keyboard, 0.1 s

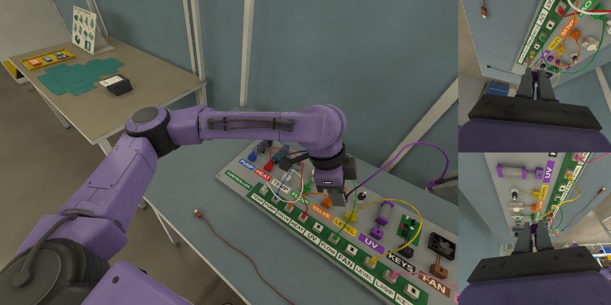R 521 425 283, -45 87 20, -42 0 -91, 15. L 259 426 250, 45 87 -20, 42 0 91, 15. Base. Camera 694, 0 73 68, 100 0 0

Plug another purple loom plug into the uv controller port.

R> f20 x15 L> f20 w1 x15
